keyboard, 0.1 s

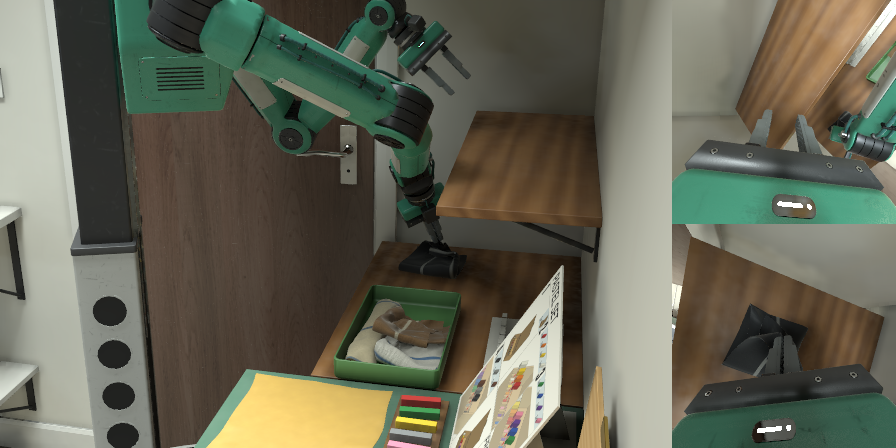R 222 755 1922, 33 89 32, 91 -39 16, 2. L 246 385 1848, 71 69 -17, -71 69 -15, 36. Base. Camera 1629, 0 35 94, 100 1 0

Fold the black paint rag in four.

R> d2 f4 w6 q1 l1
